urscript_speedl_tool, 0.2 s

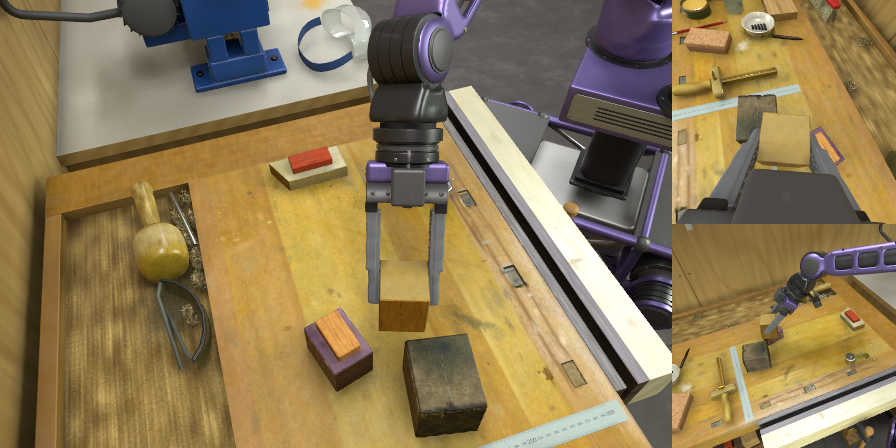R 47 507 316, -4 77 -63, -100 0 6, 50. Camera 649, -4 78 63, 100 5 0

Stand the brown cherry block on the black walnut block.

speedl(in_tool([0.110, -0.134, 0.086, 0.29, -0.01, -0.35]), a=5)
rq_move(137)
